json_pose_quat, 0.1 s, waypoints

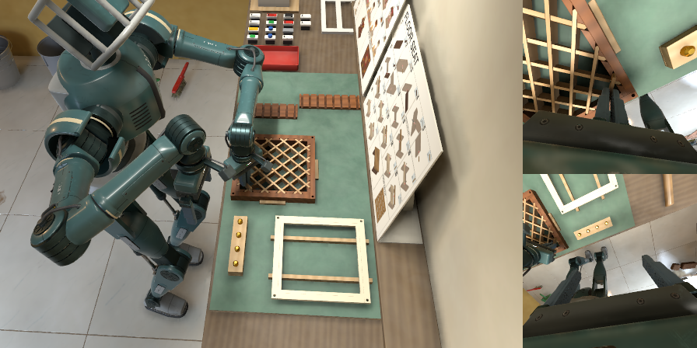R 360 -298 1188, 0 0 -100, 0 -100 0, 110. L 391 -31 911, -1 2 -100, -60 -80 0, 5. Base. Camera 638 -868 2057, -14 60 -79, 98 20 -2
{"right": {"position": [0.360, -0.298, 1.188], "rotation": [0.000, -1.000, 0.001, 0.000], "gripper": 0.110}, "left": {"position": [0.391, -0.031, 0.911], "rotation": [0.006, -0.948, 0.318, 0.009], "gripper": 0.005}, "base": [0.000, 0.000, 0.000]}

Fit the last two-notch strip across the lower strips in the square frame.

{"right": {"position": [0.360, -0.297, 1.188]}, "left": {"position": [0.391, -0.031, 0.908], "rotation": [0.001, -0.948, 0.318, 0.008], "gripper": 0.000}}
